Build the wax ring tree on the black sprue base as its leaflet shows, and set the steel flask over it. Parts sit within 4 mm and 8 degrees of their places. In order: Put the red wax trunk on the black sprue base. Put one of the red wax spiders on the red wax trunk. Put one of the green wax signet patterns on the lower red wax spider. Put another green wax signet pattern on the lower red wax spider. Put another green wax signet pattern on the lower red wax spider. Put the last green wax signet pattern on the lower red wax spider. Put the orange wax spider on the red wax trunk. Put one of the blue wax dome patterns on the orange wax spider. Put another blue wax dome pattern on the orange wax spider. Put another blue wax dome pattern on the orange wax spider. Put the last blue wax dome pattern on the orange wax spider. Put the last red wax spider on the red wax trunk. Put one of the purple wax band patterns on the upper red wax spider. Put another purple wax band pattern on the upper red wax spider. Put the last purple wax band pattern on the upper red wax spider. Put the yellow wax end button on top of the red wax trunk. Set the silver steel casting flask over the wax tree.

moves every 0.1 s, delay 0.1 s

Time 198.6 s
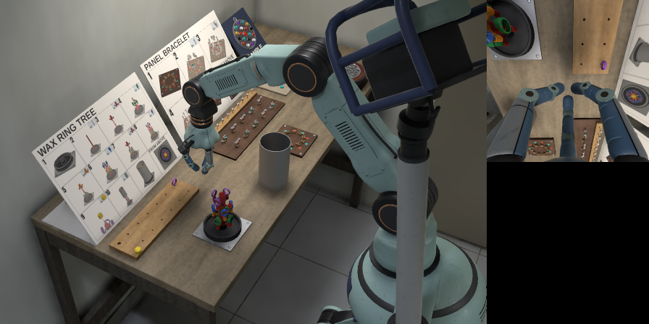C541 R475771562498600496450502586013t500485647i513507646m488508646e540666523

R462516509503500500500
R474511505
R486505502
R495501500501500500500
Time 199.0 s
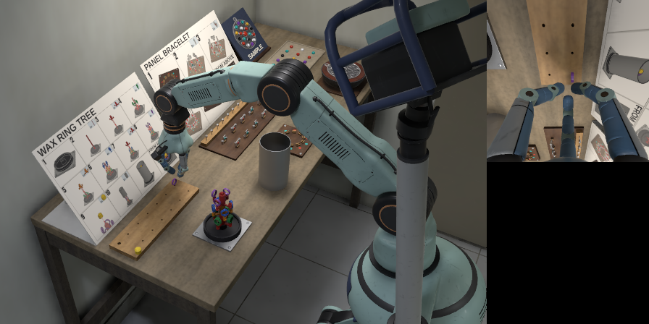C541 R459778566500600500450500586013t500485647i513507646m488508646e528681527

R500500500
hold
R500502500
R500508499501499500500
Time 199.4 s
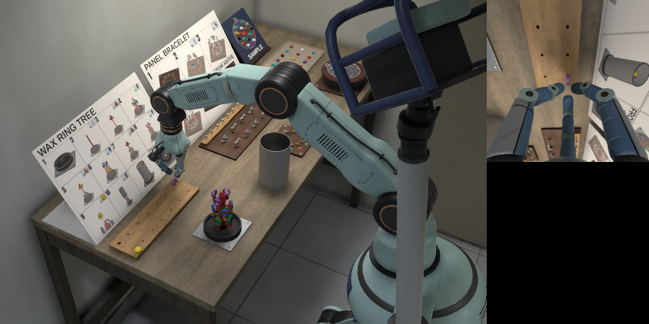C541 R458778567500600500450500586013t500485647i513507646m488508646e528682527

R499515499502499499500
R499518499
R499517500
R500510500
